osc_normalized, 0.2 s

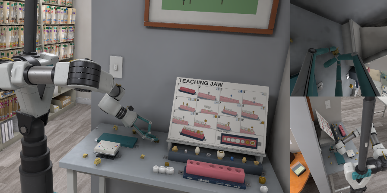R 595 171 27, 73 37 -57, 67 -53 51, 36, tips 0 -16 200, -34 -20 146, -14 9 201. Camera 881 -980 579, -28 92 -28, 95 31 6

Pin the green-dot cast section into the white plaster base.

[-0.020, -0.010, 0.063, 0.000, 0.000, 0.000, 0.76, 0.000, 0.000, 0.000, 0.000, 0.000, 0.000, 0.000, 0.000, 0.000]
